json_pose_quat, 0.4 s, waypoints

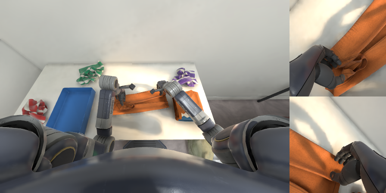R 473 -113 33, 0 0 -100, 98 18 0, 29, tips 15 25 125, 21 69 125, 4 69 125, -12 70 122, -28 72 109. L 372 148 64, -43 0 -90, -90 -1 43, 27, tips 15 -26 124, 21 -68 125, 4 -69 125, -13 -69 121, -28 -71 109. Base. Head 0 62. Camera 97 -1 660, 47 0 -88, 0 -100 0
{"right": {"position": [0.473, -0.113, 0.033], "rotation": [0.001, 0.640, 0.769, -0.001], "gripper": 0.029, "thumb": [0.015, 0.025, 0.125], "index": [0.021, 0.069, 0.125], "middle": [0.004, 0.069, 0.125], "ring": [-0.012, 0.070, 0.122], "little": [-0.028, 0.072, 0.109]}, "left": {"position": [0.372, 0.148, 0.064], "rotation": [0.158, 0.693, -0.686, -0.157], "gripper": 0.027, "thumb": [0.015, -0.026, 0.124], "index": [0.021, -0.068, 0.125], "middle": [0.004, -0.069, 0.125], "ring": [-0.013, -0.069, 0.121], "little": [-0.028, -0.071, 0.109]}, "base": [0.000, 0.000, 0.000], "head": [-0.001, 1.081]}

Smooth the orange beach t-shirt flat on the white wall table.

{"right": {"position": [0.473, -0.113, 0.025], "rotation": [0.003, 0.642, 0.767, 0.000], "gripper": 0.030, "thumb": [0.015, 0.024, 0.125]}, "left": {"position": [0.374, 0.147, 0.051], "rotation": [0.224, 0.674, -0.667, -0.224], "gripper": 0.028, "middle": [0.004, -0.069, 0.126], "little": [-0.027, -0.072, 0.109]}, "base": [0.001, 0.000, 0.000]}
